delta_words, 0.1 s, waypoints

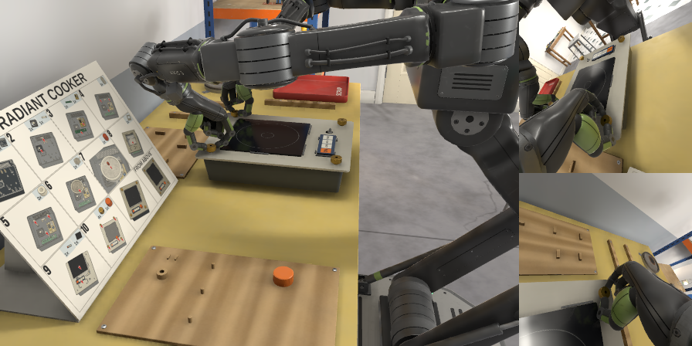R -59 439 1128, 0 100 0, -68 0 73, 8, tips 16 31 106, 18 62 107, 6 45 62, -10 43 56, -22 42 51. L -106 437 921, 0 100 0, -92 0 -38, 8, tips 19 -30 107, 18 -62 108, 7 -45 62, -10 -43 56, -22 -42 51. Base. Camera 506, 0 47 88, 100 0 0

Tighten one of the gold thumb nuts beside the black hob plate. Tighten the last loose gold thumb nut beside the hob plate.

R left 1 down 1 cw 12 tipright 1 close 8t502504498i501494497m500500500r500500500l500500500 L left 1 up 1 tipnear 1 cw 12 close 8t499495497i501507497m500501501r500500500l500500500 B501500500
